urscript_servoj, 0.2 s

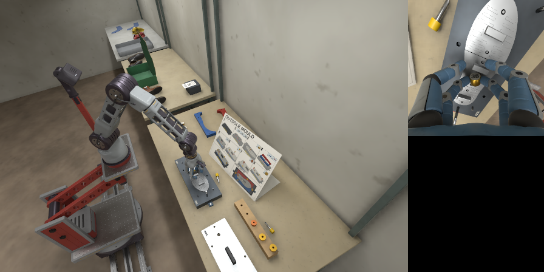R joints 41 34 110 0 35 114, 689 -349 57, 1 -1 -100, -90 -43 0, 33, tips 18 -25 146, 18 24 146, -18 15 147, -18 -19 148. Torso joints 378. Base. Camera 529 -1062 1035, 23 68 -69, 90 -42 -11
servoj([0.7217, 0.5889, 1.9231, -0.0054, 0.6112, 1.9845])
rq_move(188)
set_thumb([0.018, -0.025, 0.146])
set_index([0.018, 0.024, 0.146])
set_middle([-0.018, 0.015, 0.147])
set_ring([-0.018, -0.019, 0.148])
set_torso([0.378])
set_base([0.000, 0.000, 0.0000])

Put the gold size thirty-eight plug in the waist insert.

servoj([0.7234, 0.5650, 1.9133, 0.0089, 0.6480, 1.9627])
set_index([0.018, 0.025, 0.146])
set_middle([-0.018, 0.002, 0.143])
set_ring([-0.018, -0.014, 0.146])
set_base([0.000, 0.000, -0.0001])
